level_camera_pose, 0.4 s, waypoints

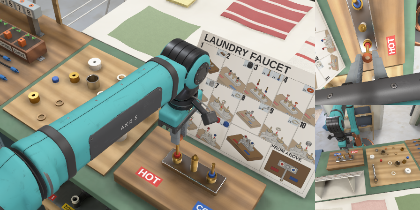R 53 712 580, 0 100 0, -58 0 -82, 20. Camera 873, 0 72 69, 100 0 0
R513678395500600500442500418020

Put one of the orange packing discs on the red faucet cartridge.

R513684395500600500442500418010
